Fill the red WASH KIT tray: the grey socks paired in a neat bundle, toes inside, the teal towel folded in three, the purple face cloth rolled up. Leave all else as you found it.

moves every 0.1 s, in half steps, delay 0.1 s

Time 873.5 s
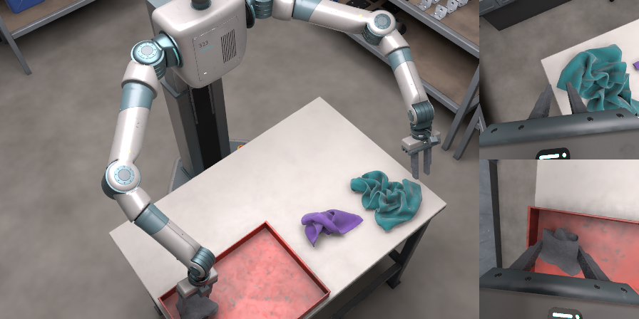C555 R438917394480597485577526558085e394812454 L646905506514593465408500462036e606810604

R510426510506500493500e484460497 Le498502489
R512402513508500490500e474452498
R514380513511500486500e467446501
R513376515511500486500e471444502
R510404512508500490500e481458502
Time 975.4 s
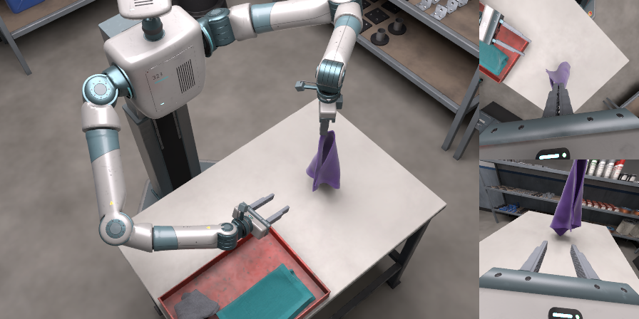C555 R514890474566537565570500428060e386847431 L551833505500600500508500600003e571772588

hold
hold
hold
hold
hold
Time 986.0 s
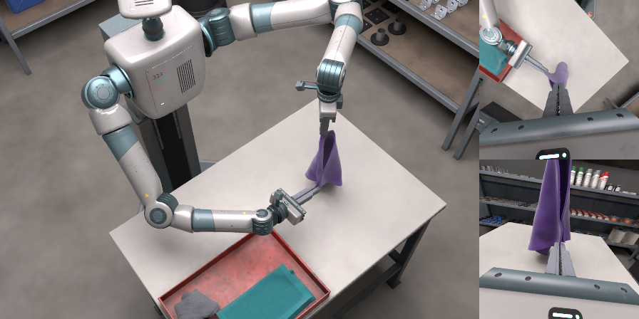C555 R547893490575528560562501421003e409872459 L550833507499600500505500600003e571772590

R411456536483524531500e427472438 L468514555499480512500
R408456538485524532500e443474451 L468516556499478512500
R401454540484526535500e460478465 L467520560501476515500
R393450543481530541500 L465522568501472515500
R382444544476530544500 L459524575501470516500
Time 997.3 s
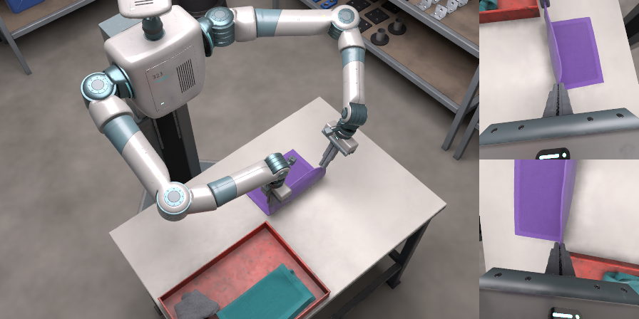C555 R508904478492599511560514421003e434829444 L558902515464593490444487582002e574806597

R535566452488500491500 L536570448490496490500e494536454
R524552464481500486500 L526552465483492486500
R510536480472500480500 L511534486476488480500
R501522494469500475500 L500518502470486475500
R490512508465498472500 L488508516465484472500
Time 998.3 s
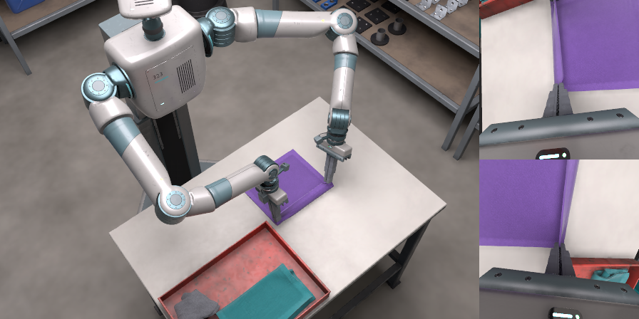C555 R511918474517596477558471424003e430835444 L560917512492590457434528570002e572813615

R480514528472500478513 L468520534470488479514e473558580
R483508523481500484500 L476510526
R486498517491500492513 L482498519489498494521
R486486516500500500500 L485486515498500500500
R484472519507500506500 L482476519505502503500
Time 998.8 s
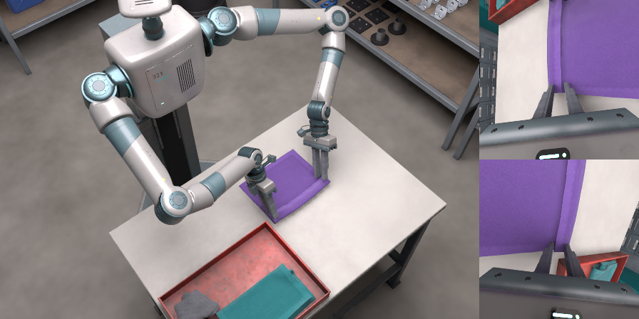C555 R508920478528589463554454429028e430839445 L555919518504583444434544561028e568819626

R477452530510500508500 L478454528511504506500
R467438542516500512500 L467438540517506506500
R455442560519500514500 L455442556525506505500
R445454574521500517504 L443456568535506501503
R437470587523500517500 L435470576541506499500
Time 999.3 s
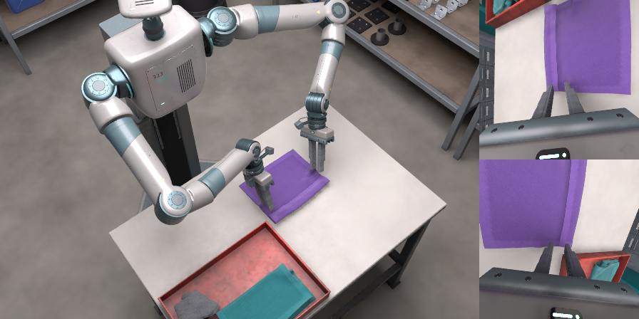C555 R502911486522593472556464426028e430835444 L550911525500588453434536566028e569812630

R433480594524500520500 L430480581544506495500
R430486598524500520500 L427484585546508495500
R430486598524500520504 L426486589546506494504e512496452
R428486599524500520500 L428486589546506494500e514494442
R434488590523500517500 L434488580542506493500e513502437
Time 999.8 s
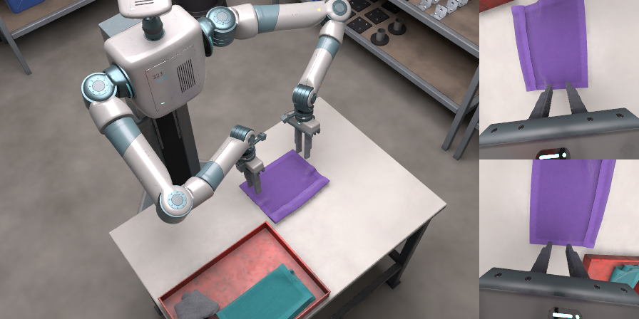C555 R490907504510599487560484421036e431838446 L537907540501598479438517576035e571811624

R454492564 L453490556530504494500e510502453
R474494535509500506500
hold
L495498505504500501500
hold
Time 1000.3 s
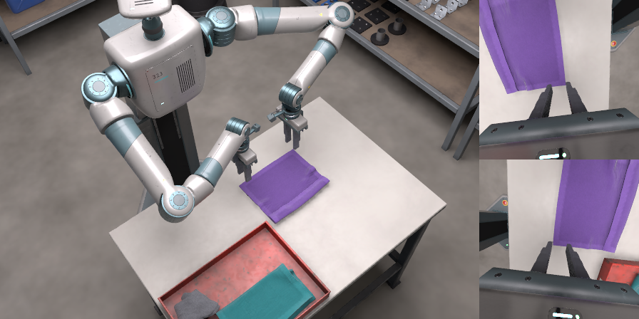C555 R483906514504600495560494420036e432840447 L530906549504600495440506580035e572811619

hold
hold
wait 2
R497500497 L498500500
hold
hold
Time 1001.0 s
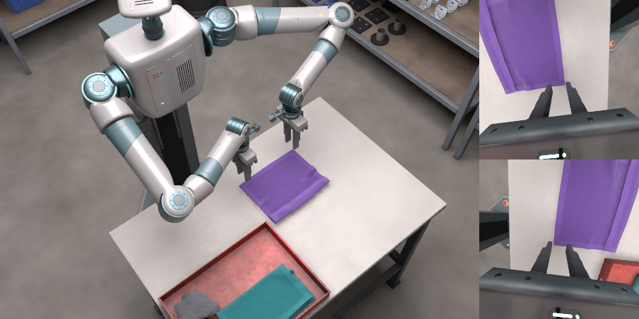C555 R483906513503600496560494420036e431840447 L530906549503600496440505580035e572811618

hold
hold
R498540500 L498542500
R500580500 L498580500
R500600500 L496600501
R498590500 L496590501
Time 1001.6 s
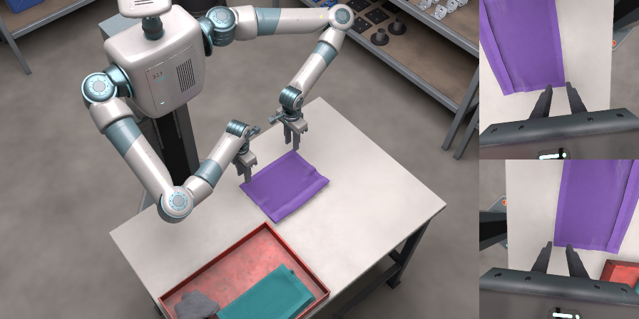C555 R483913513503600496560495420036e429845449 L530913549503600496440505579035e571816616

R498562500 L496562501
R496536501 L498536502
R498516500
hold
hold
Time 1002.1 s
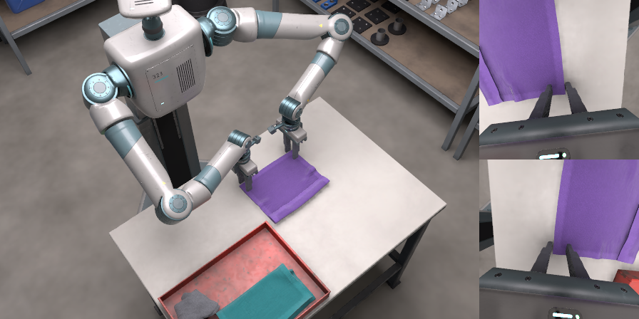C555 R483923513504600495560494420036e428849450 L530923549503600495440506580035e571820615

R498504500502500500490 L498504502500500500490
R498504502502500502490 L498504502502500500490
R498504502502500502490 L495504503502500500490
R495504503502500502490 L495504503502500500490
R495504503502500500491 L495504505502500500492
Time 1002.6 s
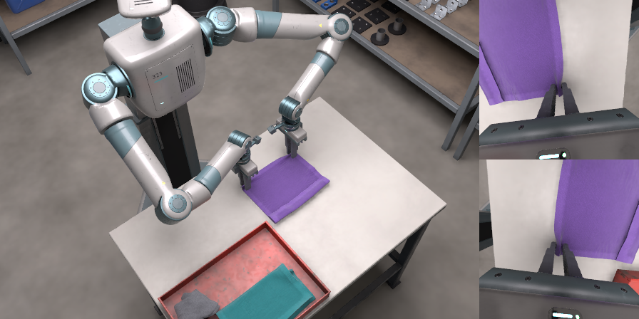C555 R483923513503600495560494420017e428849450 L530923548504600495440506579016e571820615

R495504503502500500492 L495504505502500502492
R495504503502500500495
hold
hold
hold
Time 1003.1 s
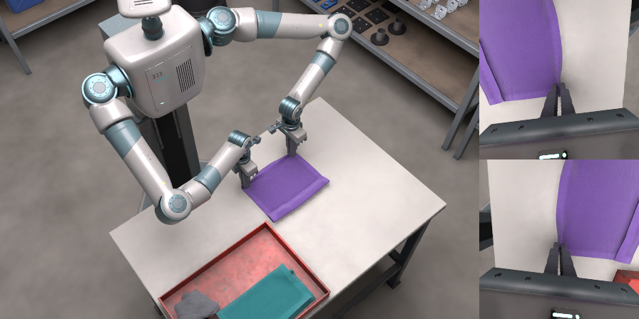C555 R483923513504600496560494420006e428849450 L530923549503600495440506579008e571820615

hold
R496504501500500502490
hold
hold
R496504501502500500500
hold
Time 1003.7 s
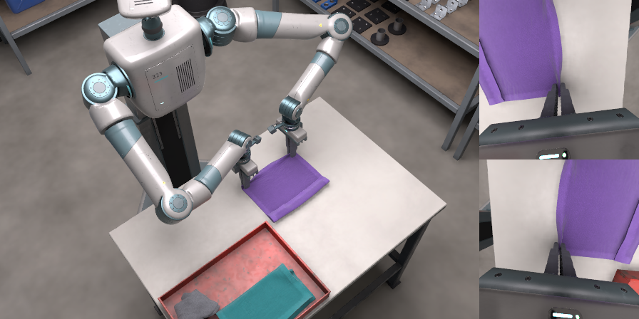C555 R483923513503600495560494421005e428849450 L530923549503600495440506579008e571820615

hold
hold
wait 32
R498498500 L498500502
R510468484508500502500 L511468486505500507500
R524432462514500503500 L526432465507500514500e511452486
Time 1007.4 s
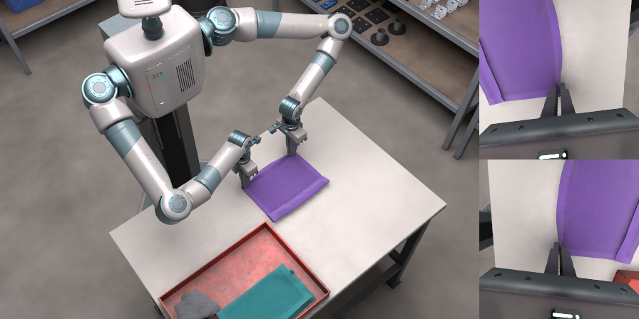C555 R483923513503600496561495421005e428848450 L530923549503600495440506580007e571819615

R542406439518500502500 L543404442507500516495e514436481
R552398427518500500500 L553396425506500518500
R561406417516500499500 L559404414505500515500
R567416408515498499500 L567416406503500513500
R574434401513498499500 L572434401502500511500
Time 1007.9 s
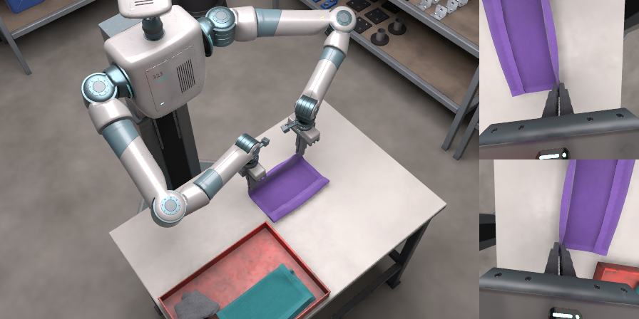C555 R492907501502600506561504420004e426836441 L539906536493600499440496580004e573808610

R577454398511500496500 L575452397500500510500
R578478394509500498500 L576476393500500510500e503490417
R576500393509500498500 L576498393500502508500
R578522394508500500500 L578522394502502509500
R577540396510500500500 L577540396503500507500
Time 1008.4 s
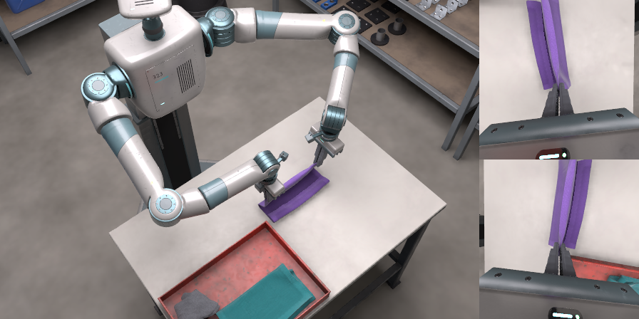C555 R508900480503599514561509421004e427830440 L555900516485599500441491580004e574807594

R573552399508498500500 L573552399503500507500
R567558406508498500500 L569558406503500505500
R561560415506498499500 L561560415503500505500e469548379
R555560424504500501500 L555560424503500503500
R550562431 L549560433503502503500
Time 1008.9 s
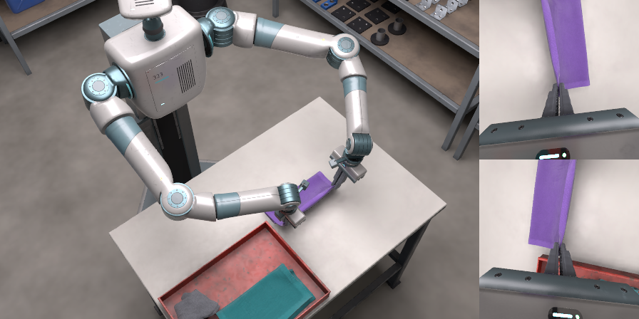C555 R522911461502598521562515423004e438832448 L569910497479598503442485580004e570815572

R544558440498502498513 L545558440504502501513
R530542455 L532542458
R516520473497500495515 L518520473502500498518
R507494485497500497500 L509494488499500496500
R501472494 L503472495497498495500
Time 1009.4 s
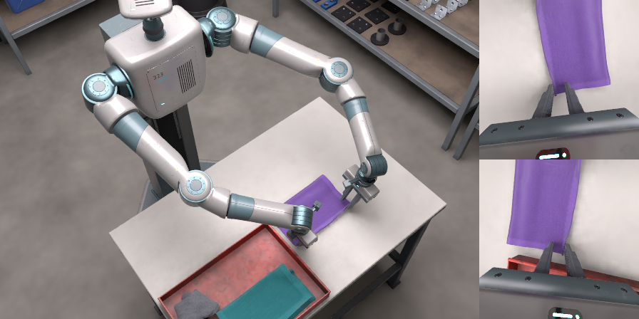C555 R530919451503598521561515423028e447833458 L577919487478597505442482580028e564821559

R499448504494500499500 L496448501491498492500
R492432519493500496516 L483432511490498492516e529456547
R477438548493500496500 L458436532e534450573
R461450580495502497514 L431450553493498494514
R449468606497500497500 L407468572
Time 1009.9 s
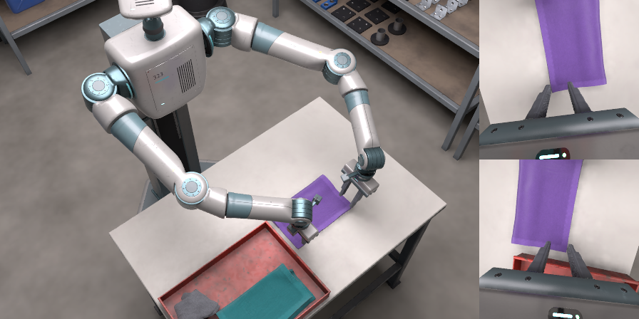C555 R529910454504598517562511422057e441829450 L574910489483598500441489580057e569813570

R444476619498500498514 L397476582498500500514
R443482625 L392480585
R446484621500500500500 L395484582500500502500e513488572
R458488589 L422488561e508490549
R475492552 L453492537
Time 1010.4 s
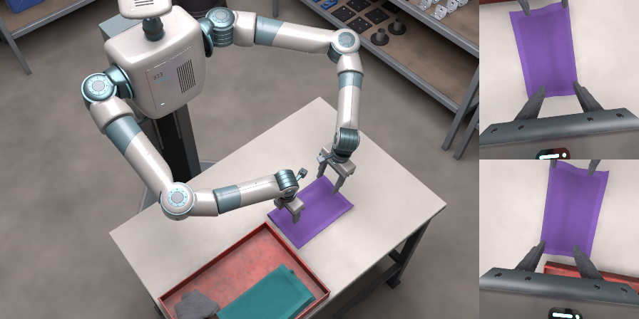C555 R520906477506599515562508422072e433831444 L555905504484599498441492580072e573810586

R487496522 L479496514500500500500
L491498504
hold
hold
hold
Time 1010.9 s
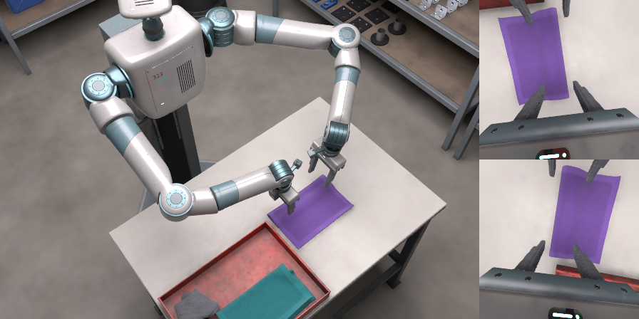C555 R518905481505599515561509422072e433831444 L551905507484599498441492580072e573809588

hold
L498498502
R498498502
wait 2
R498528500503500503509 L500528498503502503509
R501558496507500504511 L503558497507502506511
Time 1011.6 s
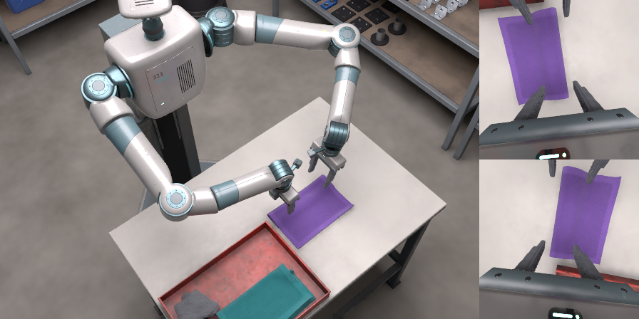C555 R518905481505599515562509422072e433832445 L551905507484599498441492580073e573810587

R501578496 L503576495
R501576496 L503576497
R500564498498502500500 L500564498498500498500
R498552500497502497500 L498552500e493526486
R498536502 L496536501
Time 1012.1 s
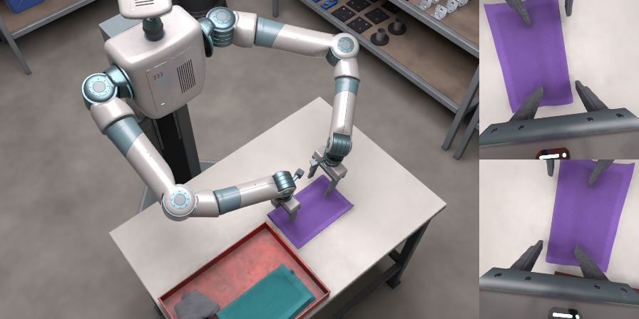C555 R518919481503598518561512422083e434839448 L552919506482598501441488580083e571817583

R498522502 L498522500
hold
L498510502500500500500
L498508502
R496508499500500502497 L498508502500500500497
